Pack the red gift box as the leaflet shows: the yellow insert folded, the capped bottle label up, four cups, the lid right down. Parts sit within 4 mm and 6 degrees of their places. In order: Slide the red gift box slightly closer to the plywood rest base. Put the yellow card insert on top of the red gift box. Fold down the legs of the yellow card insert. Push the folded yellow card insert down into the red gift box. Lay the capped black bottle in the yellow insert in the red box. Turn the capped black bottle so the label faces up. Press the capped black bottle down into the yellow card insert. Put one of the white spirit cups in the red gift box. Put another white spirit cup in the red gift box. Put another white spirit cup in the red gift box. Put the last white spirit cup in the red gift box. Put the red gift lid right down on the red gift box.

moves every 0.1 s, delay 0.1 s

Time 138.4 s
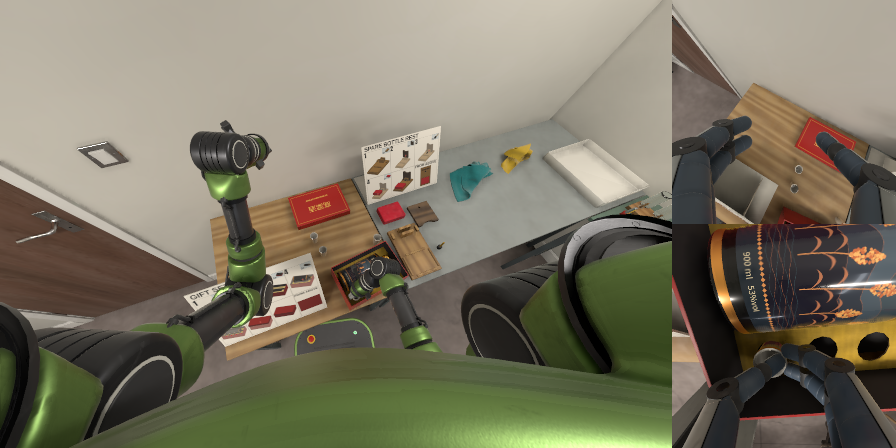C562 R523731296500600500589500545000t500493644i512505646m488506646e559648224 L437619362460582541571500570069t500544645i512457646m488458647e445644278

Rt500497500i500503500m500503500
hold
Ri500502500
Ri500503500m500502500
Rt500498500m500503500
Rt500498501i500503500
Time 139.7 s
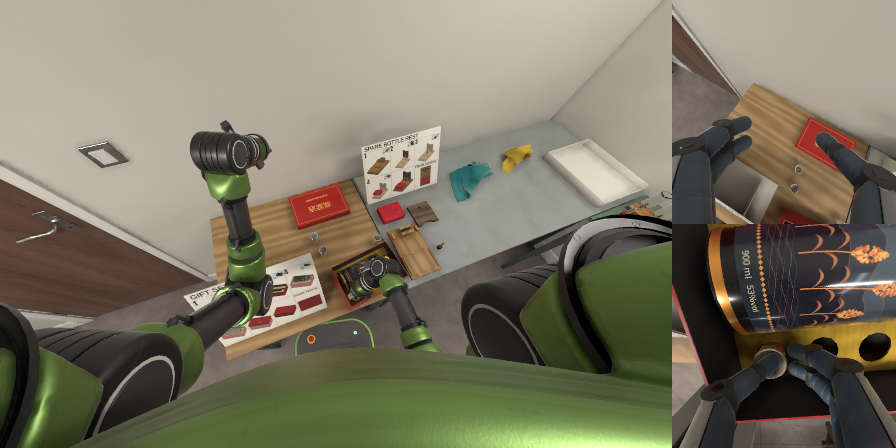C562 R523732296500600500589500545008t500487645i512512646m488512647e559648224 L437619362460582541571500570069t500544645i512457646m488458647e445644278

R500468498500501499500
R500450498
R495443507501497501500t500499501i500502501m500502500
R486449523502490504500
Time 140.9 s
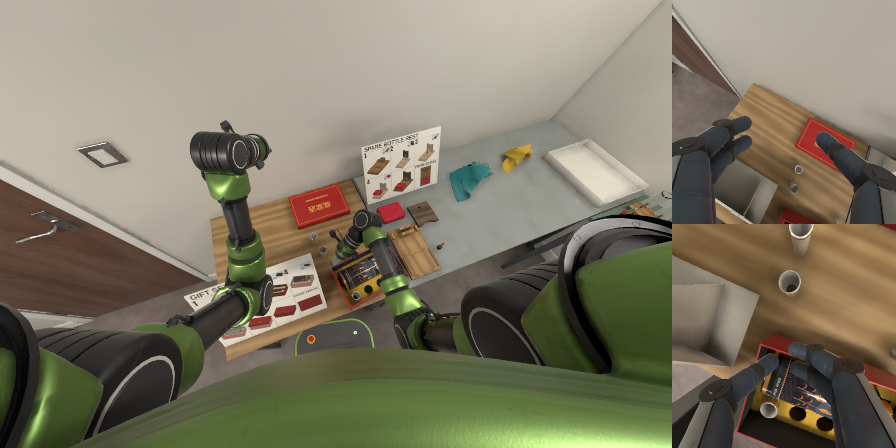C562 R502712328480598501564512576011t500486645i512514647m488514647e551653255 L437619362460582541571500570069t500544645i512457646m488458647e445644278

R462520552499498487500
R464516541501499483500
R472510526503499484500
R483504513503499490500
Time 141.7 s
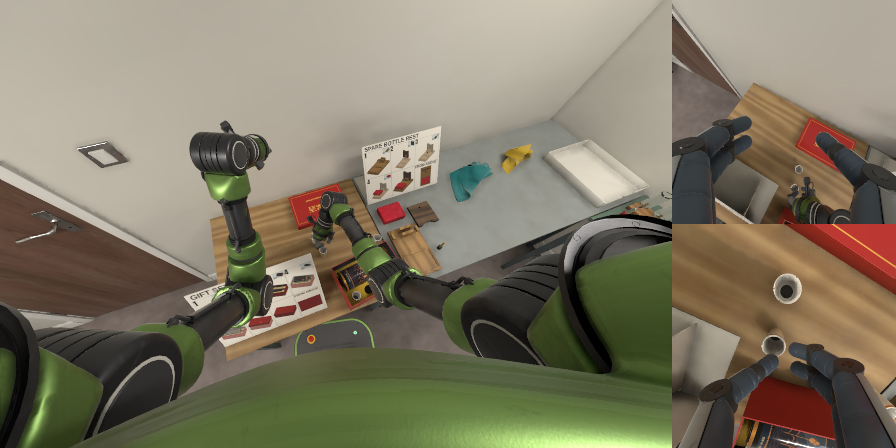C562 R488720347500600500562500578011t500485645i512514647m488514647e536645285 L438619362460582541571500570069t500544645i512457646m488458647e445644278

hold
hold
hold
hold
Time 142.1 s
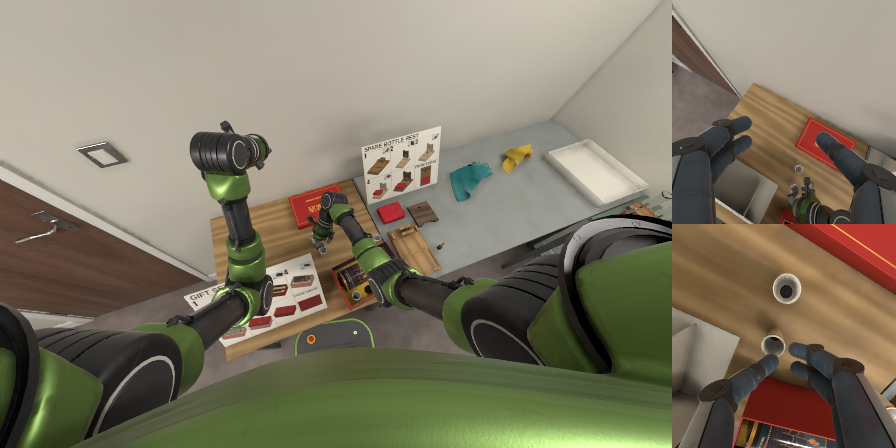C562 R488720347500600500562500578011t500485645i512514647m488514647e536645284 L438619362460582541571500570069t500544645i512457646m488458647e445644278

hold
R501510499
R502519500
R502526500
R501526500
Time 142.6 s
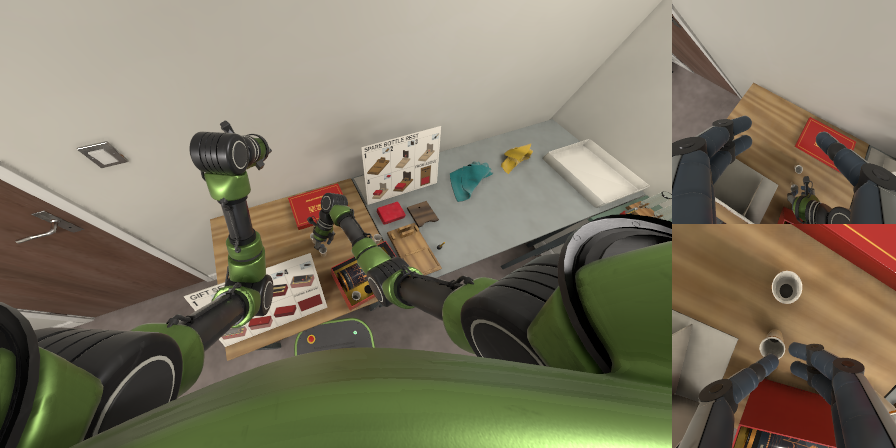C562 R488723347500600500562500578011t500485645i512514647m488514647e535645285 L437619362460582541571500570069t500544645i512457646m488458647e445644278

R501524499
R501520499500500500500
R501513498
hold
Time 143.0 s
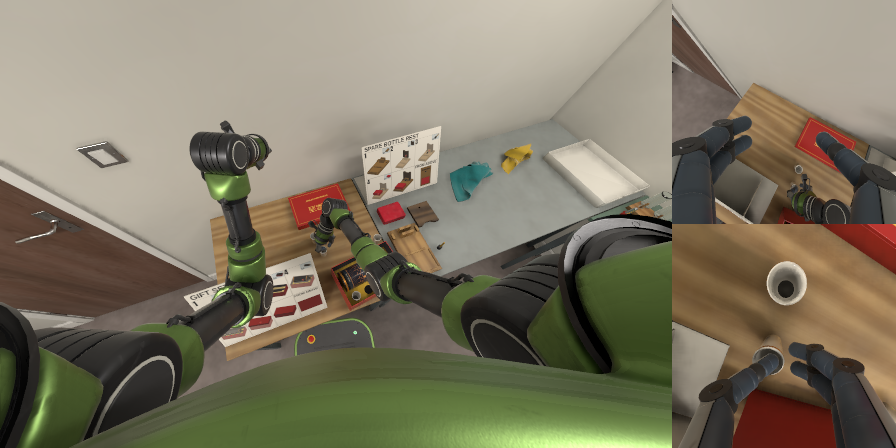C562 R488731347500600500562500578011t500485645i512514647m488514647e534643288 L438619362460582541571500570069t500544645i512457646m488458647e445644278

hold
Rt500504500i500495500m500495500
Ri500494500m500494500
Rt500504500
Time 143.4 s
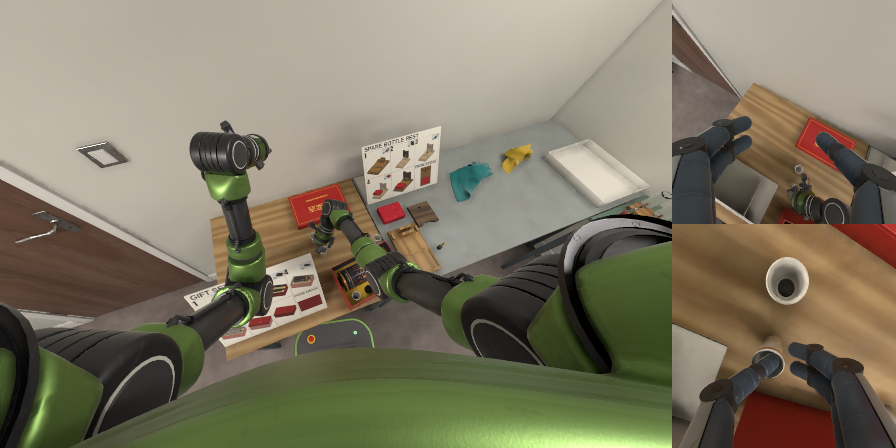C562 R488732347500600500562500578010t500486645i512513647m488513647e534643289 L438619362460582541571500570069t500544645i512457646m488458647e445644278

Rt500505500i500494499m500494499
Rt500505500i500495499m500495499
Rt500505500i500496500m500496500
Rt500502499i500498499m500498499
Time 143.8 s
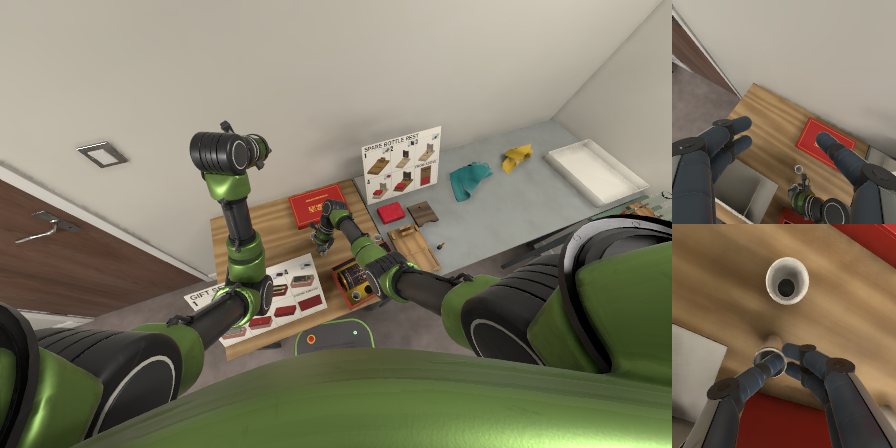C562 R488732347500600500562500578000t500491646i512506647m488507647e534643289 L438619362460582541571500570069t500544645i512457646m488458647e445644278

Rt500506496i500495497m500495497
Rt500511494i500491495m500491495
Rt500512494
Rm500491496
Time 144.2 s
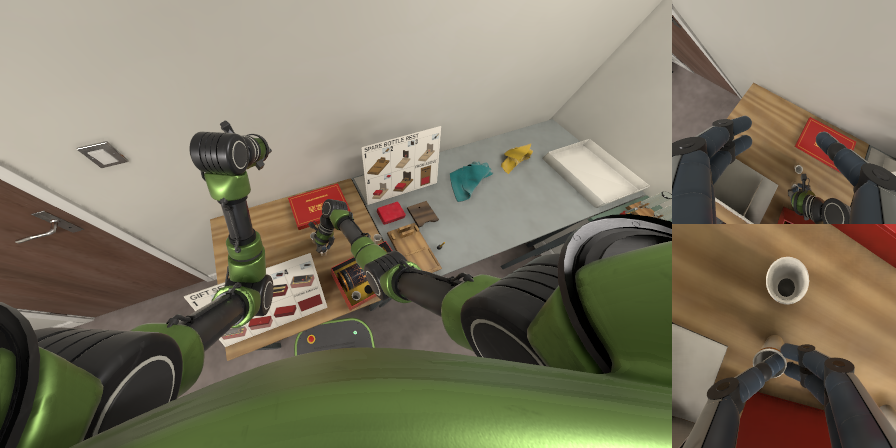C562 R488732347500600500562500578000t500493645i512505646m488506646e534643289 L438619362460582541571500570069t500544645i512457646m488458647e445644278

R500493500
R500482500t500510495
R502468501501498501500
R507453503504495501500
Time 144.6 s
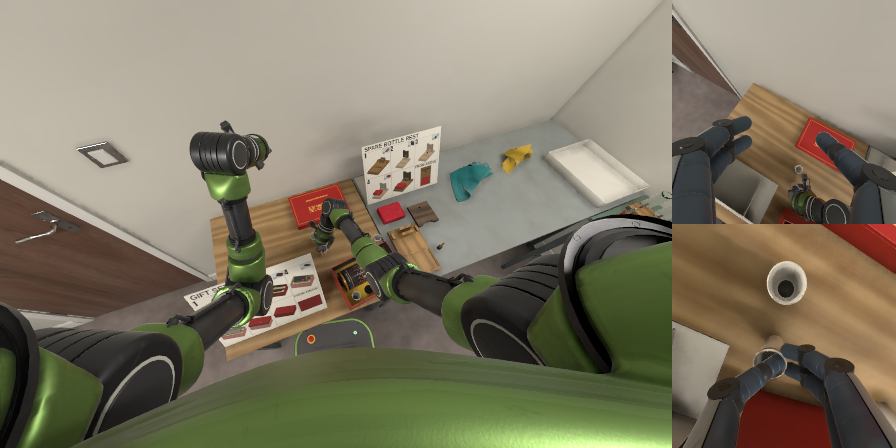C562 R488729347500600500562500578000t500493644i512505646m488506646e534643288 L438619362460582541571500570069t500544645i512457646m488458647e445644277

R516453507508487501500
R528464512513477501500
R538480514517469501500
R542491513518464501500
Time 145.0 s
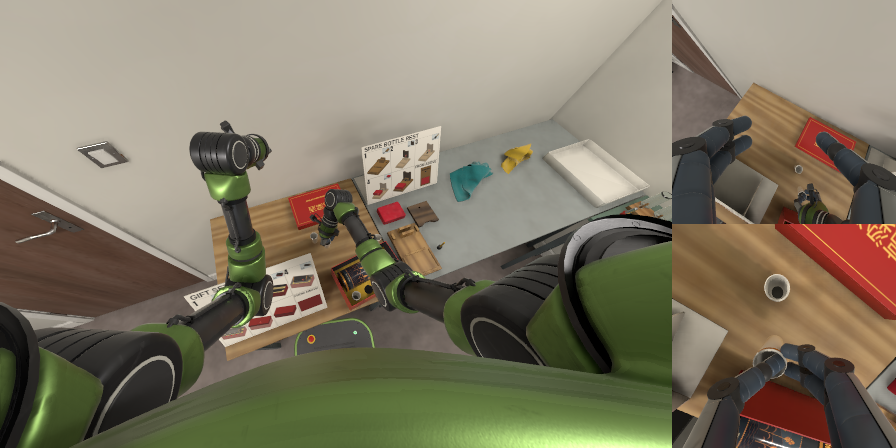C562 R494716350498599510548492587000t500493644i512505646m488506646e538646283 L438619362460582541571500570069t500544645i512457646m488458647e445644278

R543494510517462500500
R541494507516460500500
R540491502515459499500
R539488498514459498500
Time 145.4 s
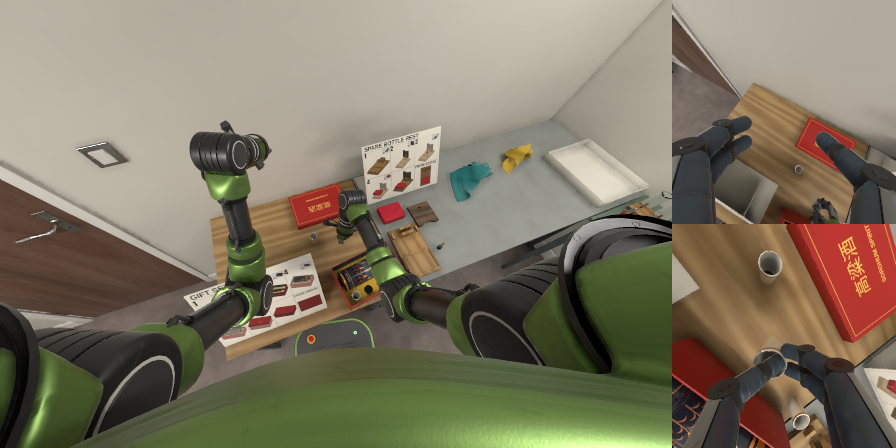C562 R507714354488596527508474596000t500493644i512505646m488506646e543649276 L437619362460582541571500570069t500544645i512457646m488458647e445644278

R538484492513459497500
R537481488512459496500
R537478483511459494500
R536476479509459493500
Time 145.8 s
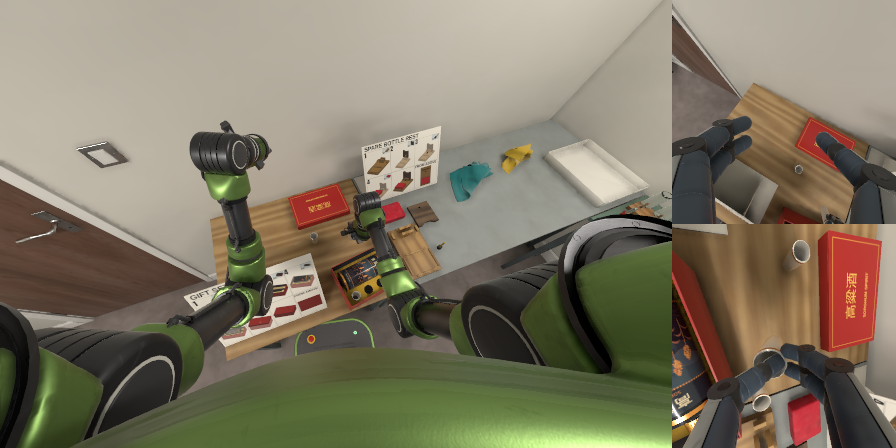C562 R519708352476592532464461584000t500493644i512505646m488506646e548651267 L437619362460582541571500570069t500544645i512457646m488458647e445644278

R536475473507458491500
R537475468505458489500
R537478462503459487500
R538483458500460486500
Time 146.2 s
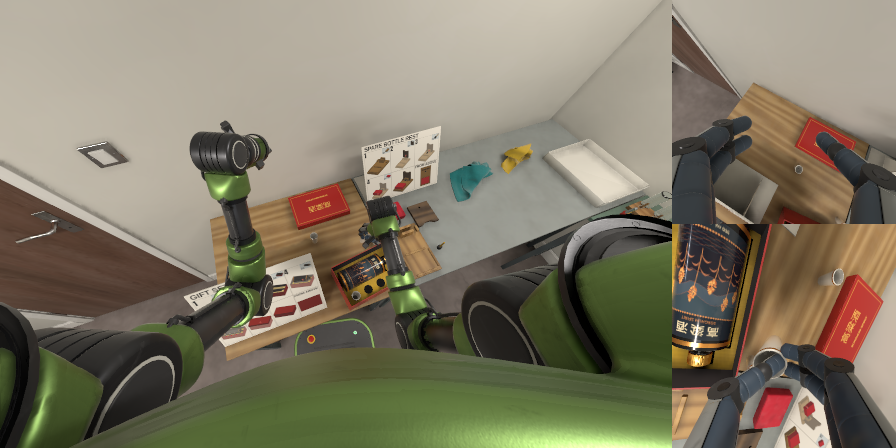C562 R531700344471592527426460554000t500493644i512505646m488506646e551653256 L437619362460582541571500570069t500544645i512457646m488458647e445644278

R538490455498460484500
R537498453496461482500
R536506452495461480500
R536513453494463479500
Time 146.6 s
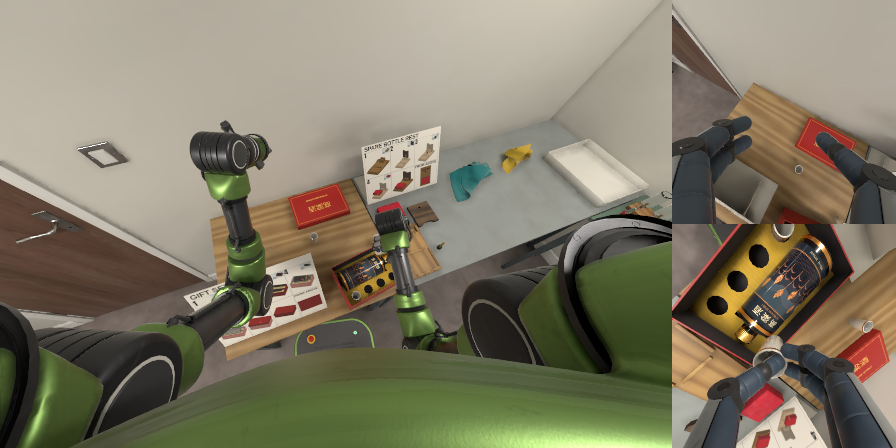C562 R544698329479597513404477516000t500493644i512505646m488506646e554652242 L437619362460582541571500570069t500544645i512457646m488458647e445644278

R532515458493466481500
R527514466494473484500
R519510476496481489500
R510506486498489493500
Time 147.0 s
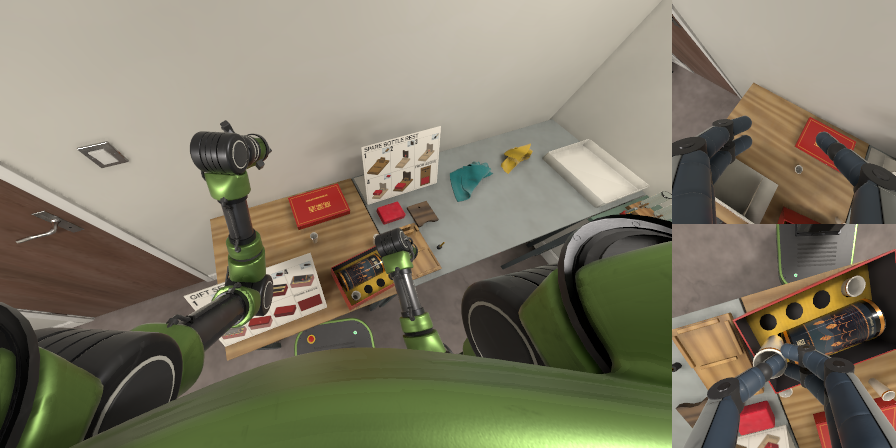C562 R554702316496600501402496481000t500493644i512505646m488506646e557650229 L437619362460582541571500570069t500544645i512457646m488458647e445644278

R504502494
hold
hold
hold
hold
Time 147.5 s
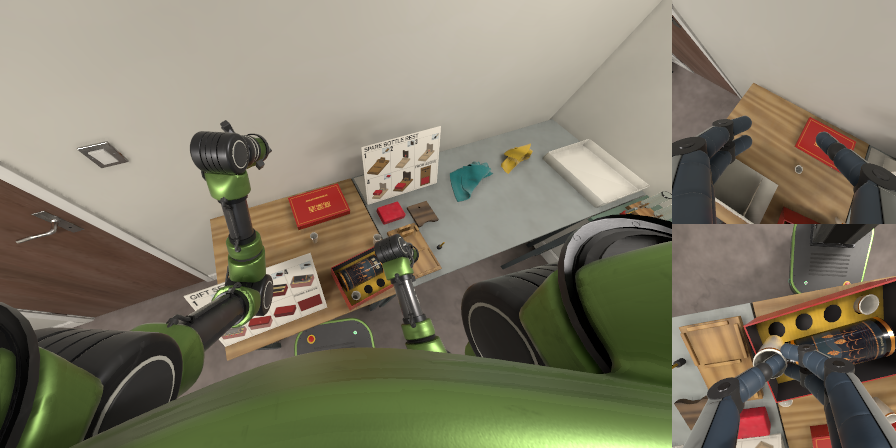C562 R556703314500600500403500474000t500493644i512505646m488506646e558649225 L437619362460582541571500570069t500544645i512457646m488458647e445644278

hold
R500512499500501500500
R500525499
R500539499
R500544498
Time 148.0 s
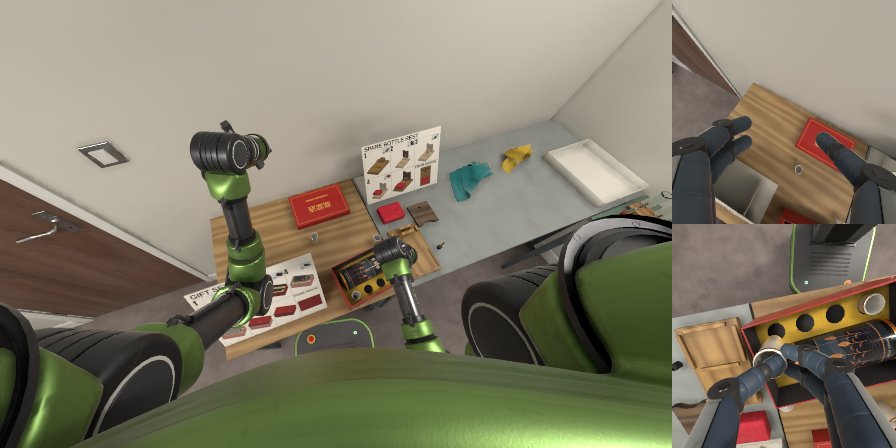C562 R556708314500600499403500475000t500493644i512505646m488506646e558649225 L437619362460582541571500570069t500544645i512457646m488458647e445644278

R500543498
R500538498
R500534498
R500530499
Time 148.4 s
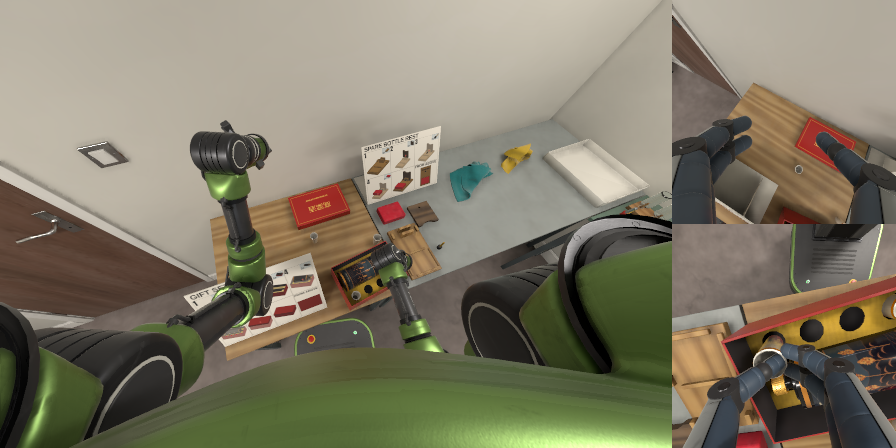C562 R556721313500600499403500475000t500493644i512505646m488506646e558649227 L437619362460582541571500570069t500544645i512457646m488458647e445644278

R500526499
R500520499t500507497i500494498m500493497
R500512499t500502499i500498499m500497499
Rt500499500i500501500m500501500
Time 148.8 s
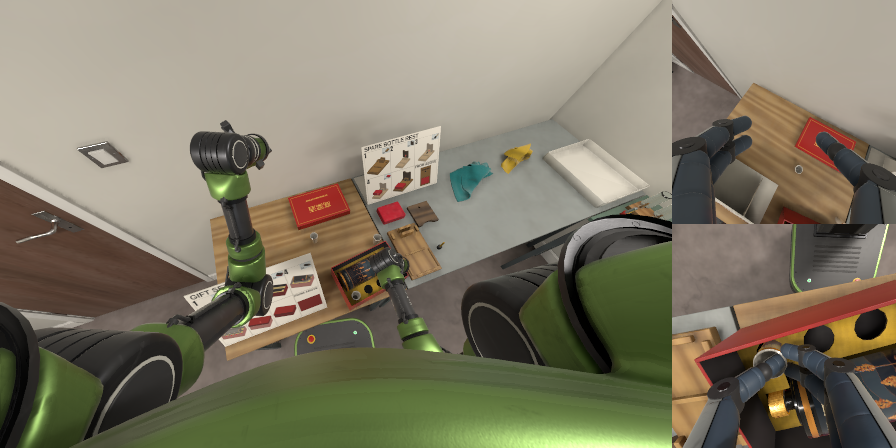C562 R556730313500600499403500475000t500493644i512505646m488506646e557650228 L437619362460582541571500570069t500544645i512457646m488458647e445644278

Rt500498500i500502500m500502500
Rt500497500i500503500m500504500
Ri500503500
hold
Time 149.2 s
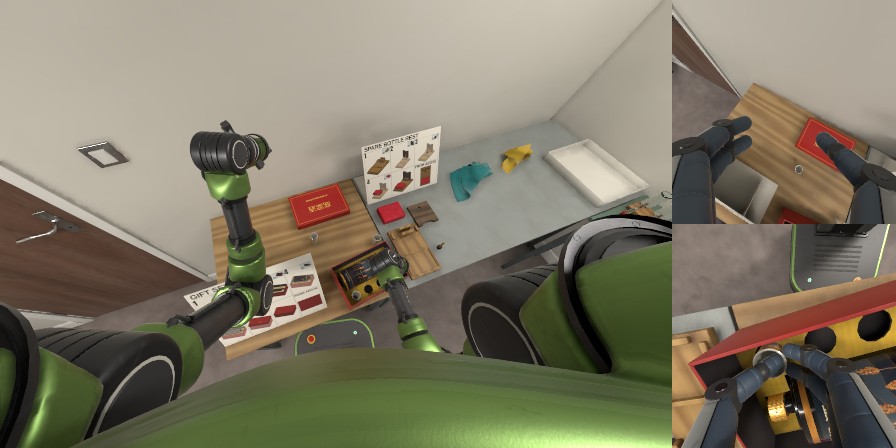C562 R556732313500600500403500475001t500490645i512507646m488508646e557650229 L437619362460582541571500570069t500544645i512457646m488458647e445644278

Rt500499500i500503500m500502500
Rt500499500i500503500m500502500
Rt500498500
Rt500498501
hold
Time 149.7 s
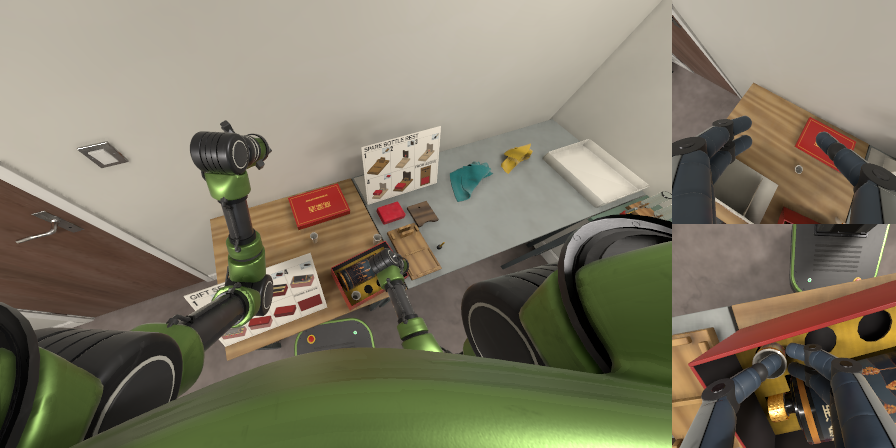C562 R556732313500600500403500475007t500488645i512511646m488511646e557650229 L437619362460582541571500570069t500544645i512457646m488458647e445644278

hold
R501490499501500501500
R502477500
R501458500
R499445503500501500500t500499500i500502501m500502501
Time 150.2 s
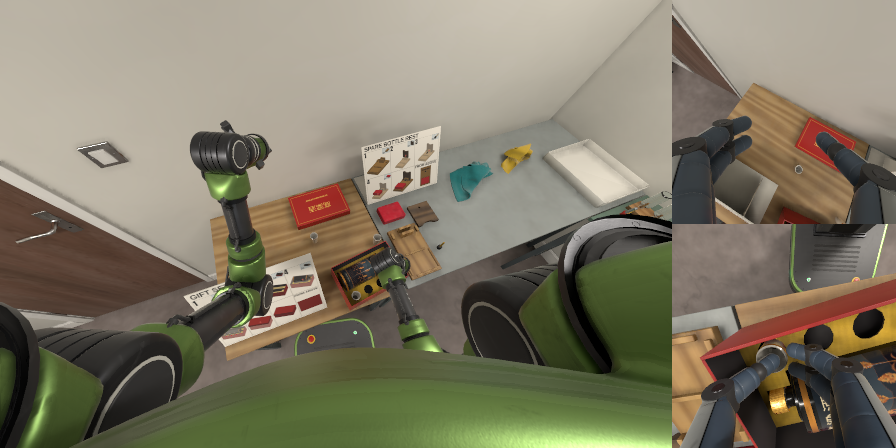C562 R557727313500600500403500475008t500487646i512512646m488511646e557649227 L437619362460582541571500570069t500544645i512457646m488458647e445644278

R494446515500504498500
R487457531500508496500
R481474549500512497500t500499500i500501500m500501500
R477487560499515498500
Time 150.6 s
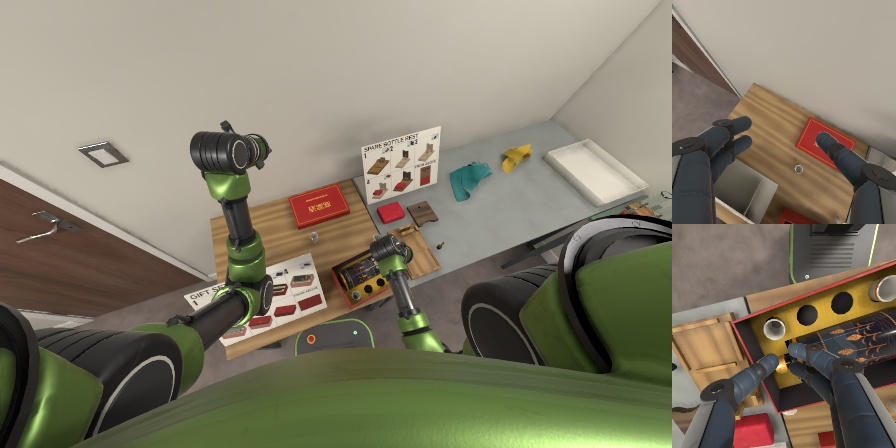C562 R554711320502600501402502480010t500486646i512513647m488513647e557650230 L437619362460582541571500570069t500544645i512457646m488458647e445644279

R476497566499515500500
R478504568500512501500
R481512567502511502500
R484519563502511503500
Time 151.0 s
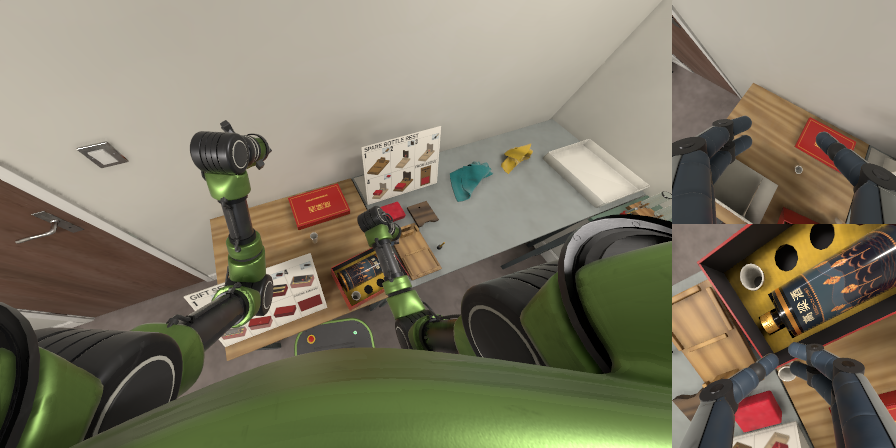C562 R547711341502600500400502496011t500485646i512513647m488513647e551653253 L437619362460582541571500570069t500544645i512457646m488458647e445644278

R489523549502513503500
R494523534500515502500
R498516518500512501500
R500508508
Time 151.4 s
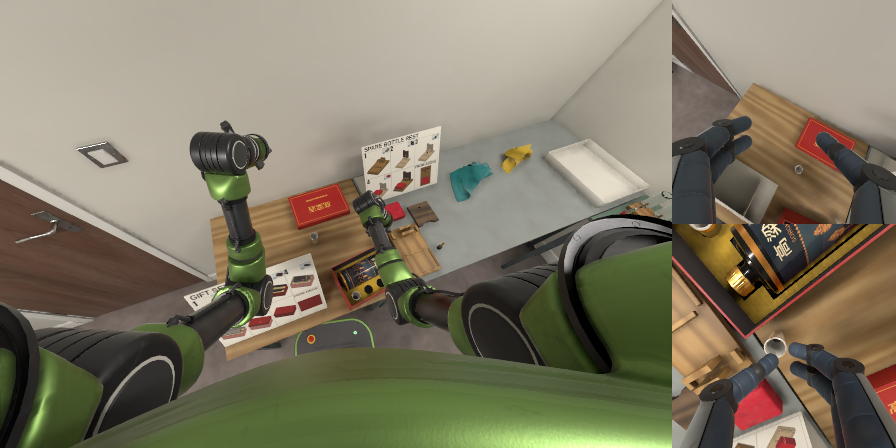C562 R544718357500600500401500511011t500485646i512513647m488513647e547650274 L437619362460582541571500570069t500544645i512457646m488458647e445644278

hold
hold
hold
hold
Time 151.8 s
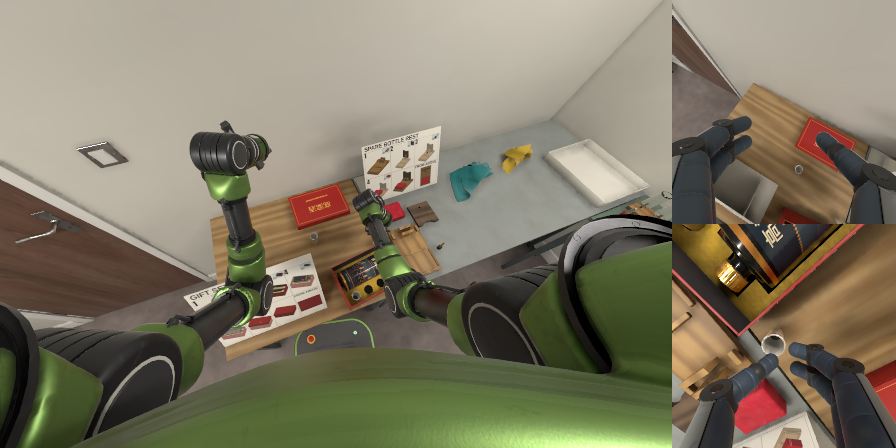C562 R544720358500600501401500514011t500485646i512513647m488513647e546649278 L437619362460582541571500570069t500544645i512457646m488458647e445644278

hold
R499509499
R499519500499500500500
R498525499
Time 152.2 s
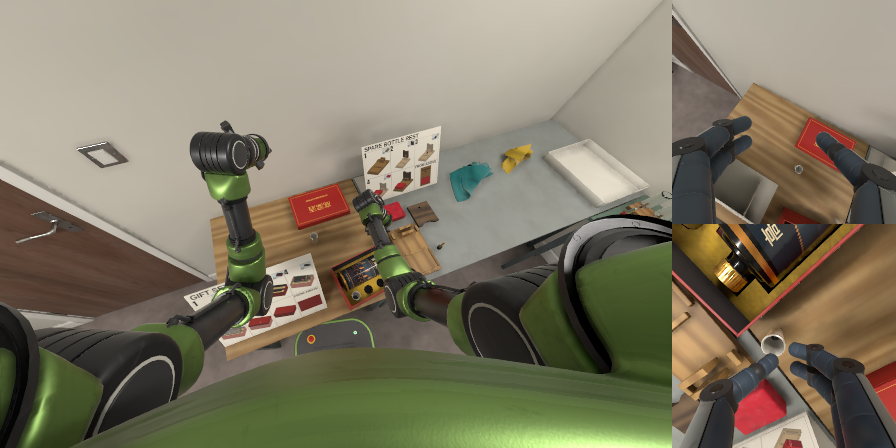C562 R544721358500600501401500514011t500485646i512513647m488513647e546649278 L437619362460582541571500570069t500544645i512457646m488458647e445644278

R499525500
R499523500500500499500
R500520499
R500513499
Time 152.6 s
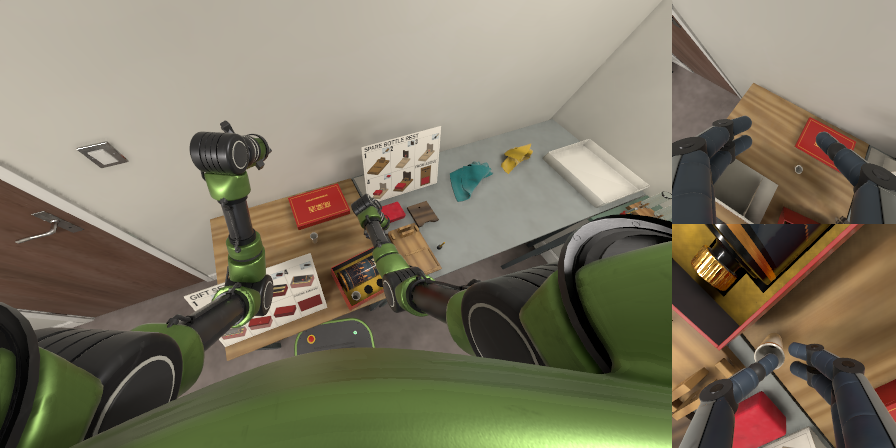C562 R543730359500600499401500514011t500485646i512513647m488513647e545648281 L437619362460582541571500570069t500544645i512457646m488458647e445644278

hold
hold
Rt500505500i500496500m500495500
Ri500495500
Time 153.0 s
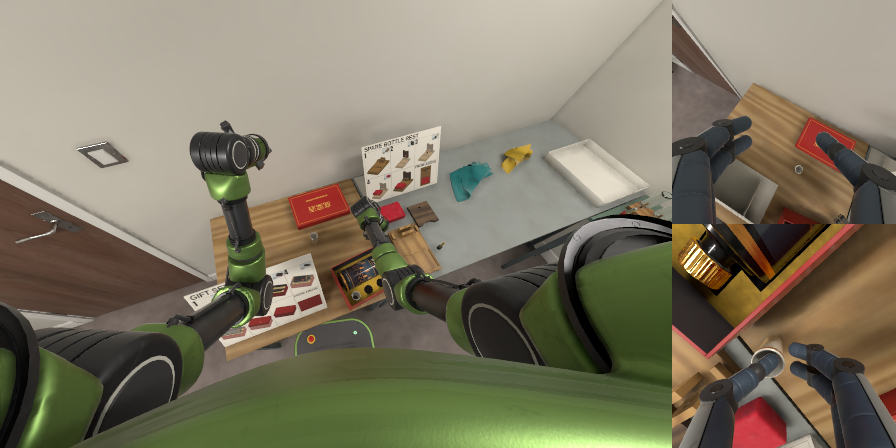C562 R543732359501600500401501514011t500485646i512513647m488513647e545647282 L437619362460582541571500570069t500544645i512457646m488458647e445644278

Rt500506500i500495500m500495500
Rt500506500i500494500m500494500
Rt500505500i500494500m500495500
Rt500504499i500497499m500497499
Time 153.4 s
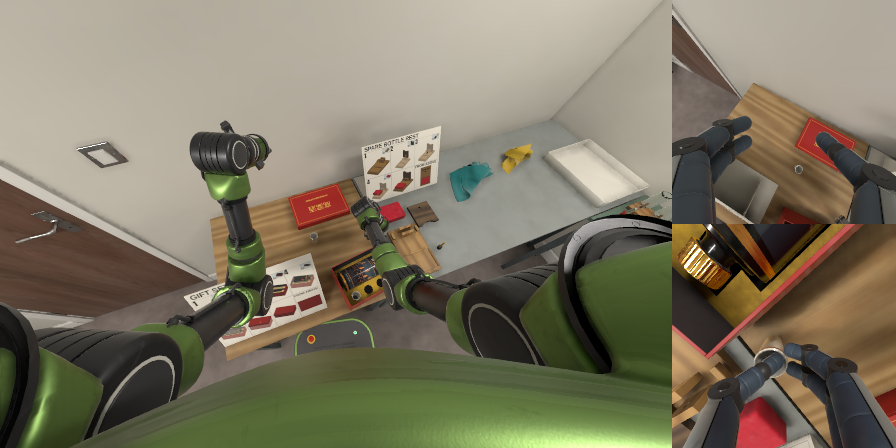C562 R543732359501600500401501514000t500492646i512508647m488507647e545647282 L437619362460582541571500570069t500544645i512457646m488458647e445644278

Rt500508496i500494497m500494497
Rt500512493i500492495m500491495
Rt500512493i500491495m500491495
Rt500512494i500490496m500490496
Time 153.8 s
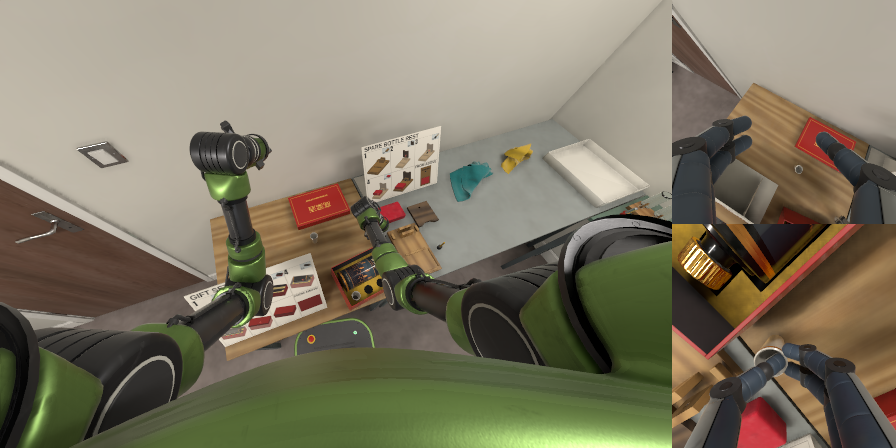C562 R543732359501600500401501514000t500494645i512506646m488506646e545647282 L437619362460582541571500570069t500544645i512457646m488458647e445644278

Ri500490496
R500493499
R500483499501500501500
R499466500501499501500
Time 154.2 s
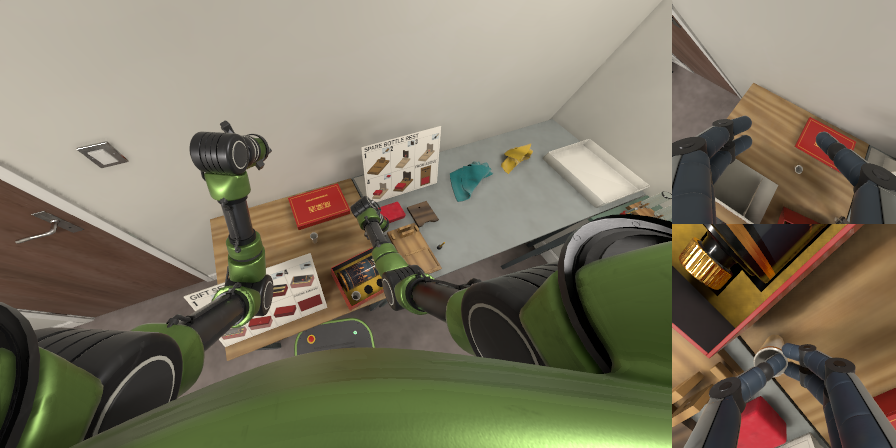C562 R543731359500600500401501514000t500494645i512506646m488506646e545647282 L437619362460582541571500570069t500544645i512457646m488458647e445644278

R499449500502498501500
R498439499506493502500
R496436495512485503500
R497442481514479502500
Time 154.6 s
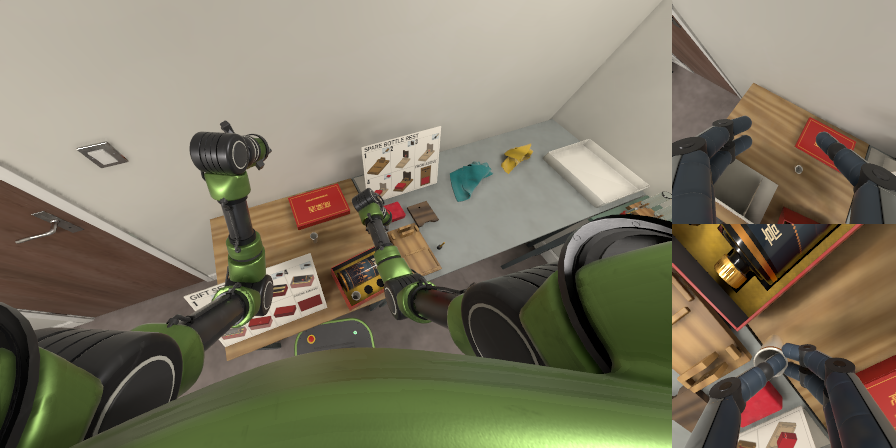C562 R543715359499600504401498510000t500494645i512506646m488505646e546649276 L437619362460582541571500570069t500544645i512457646m488458647e445644277

R499452461513478498500
R499462445510478494500
R497469435507477491500
R496479432503476492500
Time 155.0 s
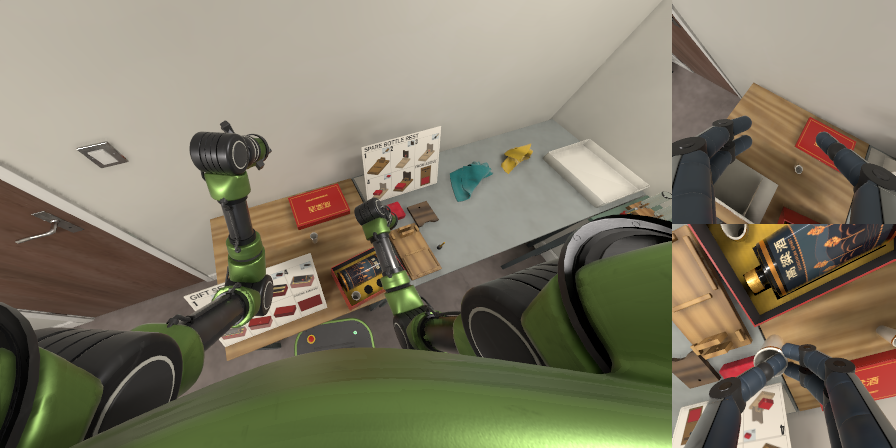C562 R542700348498598517401501486000t500494645i512506646m488505646e551653256 L437619362460582541571500570069t500544645i512457646m488458647e445644278

R497492431498478494500
R500506431493483497500
R502515431488487499500
R504518435487491500500
